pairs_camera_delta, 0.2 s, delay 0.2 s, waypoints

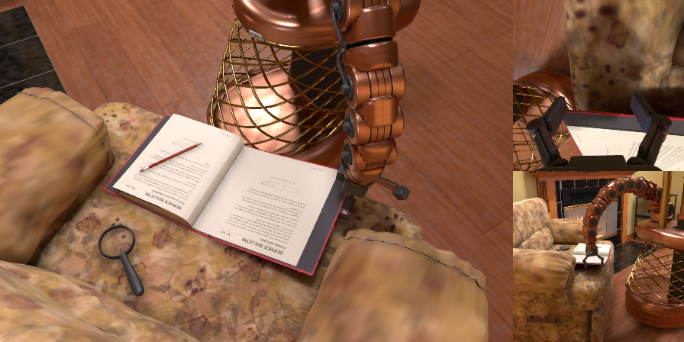R 228 65 978, 5 47 88, -43 81 -40, 96. Camera 1369, 1 -57 -82

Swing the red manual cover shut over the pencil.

position x=-5 y=-18 z=-20 rotation rx=+2.0 ry=+2.0 rz=+1.1 grip=+1
